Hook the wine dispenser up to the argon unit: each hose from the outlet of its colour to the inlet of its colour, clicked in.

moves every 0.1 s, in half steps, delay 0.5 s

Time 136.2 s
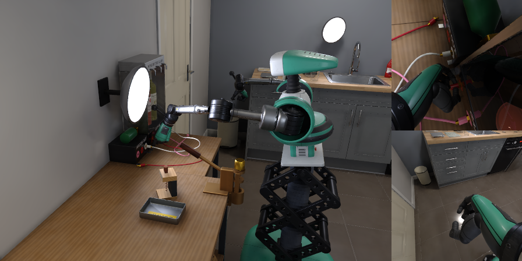C521 R571650775460584536579512560011t517528606i517566608m507543574r490540566l479539559e654609736 L448671644458566562518439577000t516463605i520440609m507456567r490459559l478460553e530605575

L502496494
L504486485m499500500
R498498503500498500500 L514468475497504500500
R492496507500494497500 L526448472493512500500r500500499
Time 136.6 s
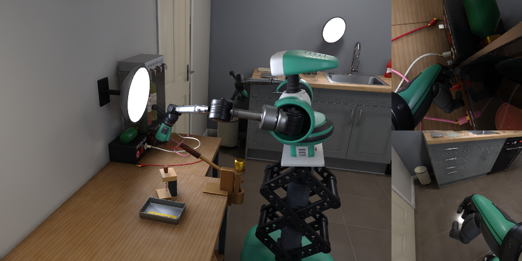C521 R571650775460584536579512560011t517528606i517566608m507543574r490540566l479539559e654609736 L448671644457566562518439577013t518473607i517433608m507457574r490460566l479461559e530605575

R483494515498488496500 L545428474488526499500r500500498
R476494522499482494500 L560416478484538498500e510436434
R471494528498480493500 L571410483480544497500e515434438
R469492531499478492500 L575406487478548496500e520440447
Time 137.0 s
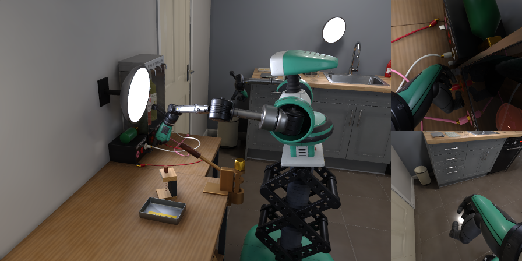C521 R571650775460584536579512560011t517528606i517566608m507543574r490540566l479539559e654609736 L448669642457566562518439577012t518473607i517434608m506457574r490460568l479461559e530602571

R467492533499478492500 L577406488478550496500e521448453
R466492532499476492500 L577406488477552497500e524448458
R467490530498478493500 L576406490477550497500
R469494527498480493500 L573412490480548497500
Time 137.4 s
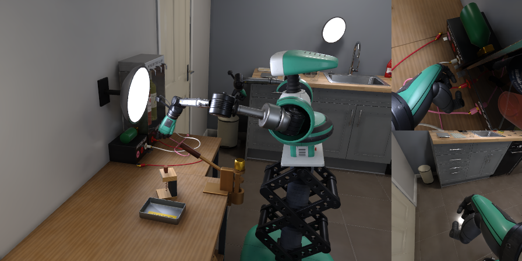C521 R567649779460586531574510567011t517528606i517566608m507543574r490540566l479539559e651610736 L458655637470572563533446577012t518473606i518434608m506457574r490460567l479461559e531590558

R476496522499484494500 L559432492482538497500
R483496515501488496500 L539454495488526499500
R491496508 L521476499494514498500
R498498503500498500500
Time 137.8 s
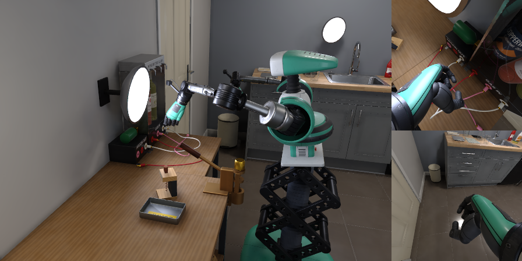C521 R560648785461589523563507578011t517528606i517566608m507543574r490540566l479539559e646611737 L475636634492582557558457569012t518473606i518434608m506457574r490460566l479461559e536579549

hold
hold
hold
hold
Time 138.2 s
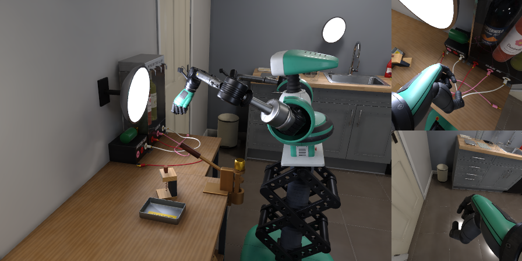C521 R555647789463591519554505584011t517528606i517566608m507543574r490540566l479539559e642611738 L486624633505587549573463558012t518473606i518434608m506457574r490460566l479461559e538575546

L498500499
hold
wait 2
B501501501
B501507507
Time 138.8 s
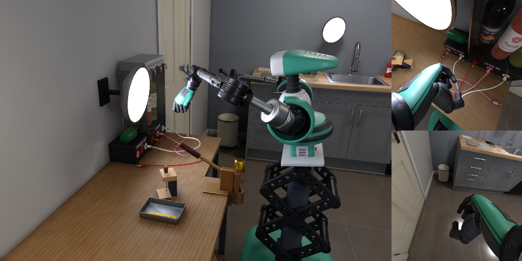C521 R555647789462591518554505584011t517528606i517566608m507543574r490540566l479539559e642611738 L486624633507587549573463557012t518473606i518434608m506457574r490460566l479461559e538576546

B501518517
B501529527
B502539537
B502548546
B502556554
B501562559
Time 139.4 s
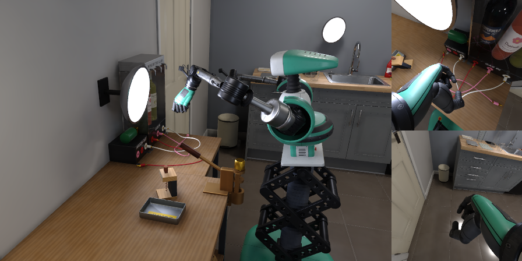C521 R553648788462591518553506584011t517528606i517566608m507543574r490540566l479539559e639611735 L485624630506587548572463558012t518473606i518434608m506457574r490460566l479461559e539576542

R501496496 B501567564
B500571568
B501573570
B501573570
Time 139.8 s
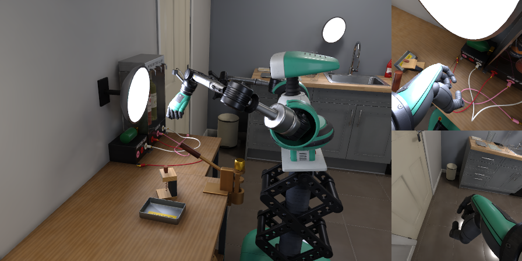C521 R527647761460591513543506590011t517528606i517566608m507543574r490540566l479539559e617611718 L478624597500587549565463566012t518473606i518434608m506457574r490460566l479461559e541576513

B501570568
B500567564
B501562559
B501555553
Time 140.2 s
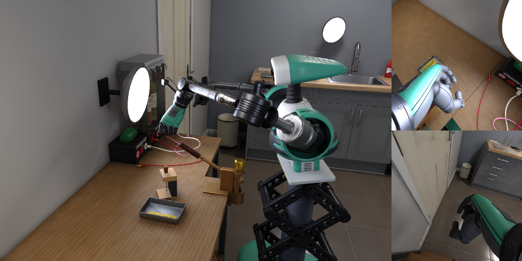C521 R493647712459591506526506596011t517528606i517566608m507543574r490540566l479539559e588611686 L475624542492587548552463577012t518473606i518434608m506457574r490460566l479461559e553576470

B501547546
B501538537
B502528528
B502517517
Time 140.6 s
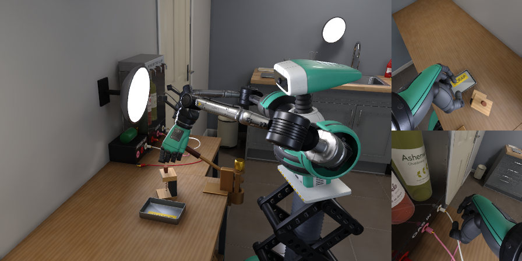C521 R468647657458591498508505600011t517528606i517566608m507543574r490540566l479539559e567611650 L482624486483587546537462585012t518473606i518434608m506457574r490460566l479461559e572576432

B501507507
hold
hold
hold
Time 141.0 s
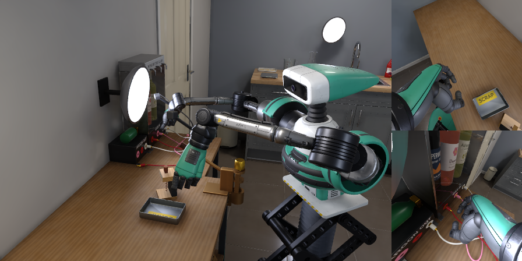C521 R458646618459591494495505600011t517528606i517566608m507543574r490540566l479539559e557611627 L493624451477587544526462589012t518473606i518434608m506457574r490460566l479461559e586576411

hold
hold
hold
hold
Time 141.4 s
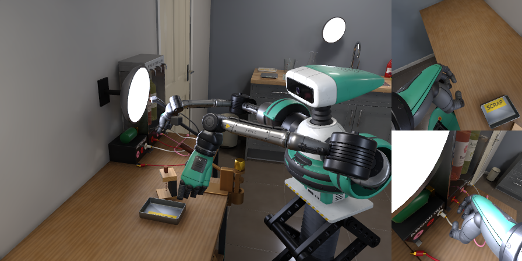C521 R456647613459591492493505600011t517528606i517566608m507543574r490540566l479539559e556611624 L494624446476587543524462590012t518473606i518434608m506457574r490460566l479461559e588576408

R500502500
R495512486501496498500
R491526468502490497500
R481548443505482494500
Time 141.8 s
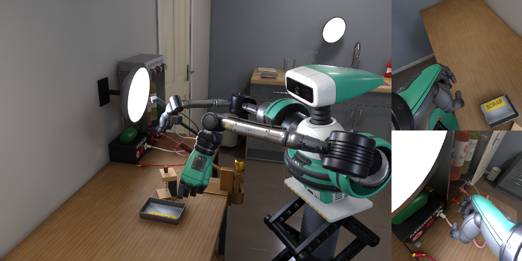C521 R456647613459591492493505600011t517528606i517566608m507543574r490540566l479539559e556611624 L494624446476587543524462590012t518473606i518434608m506457574r490460566l479461559e588576408

R474566422506474492500
R471578413509470492500
R473576414508472493500
R479560431505478494500
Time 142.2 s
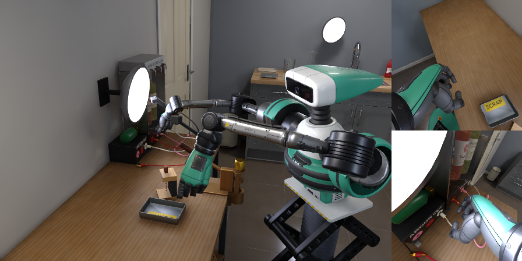C521 R456648611459591492492505600011t517528606i517566608m507543574r490540566l479539559e555612623 L494624446476587543524463590012t518473606i518434608m506457574r490460566l479461559e588576408

R487538455502486497500
R494518478501492498500
hold
hold
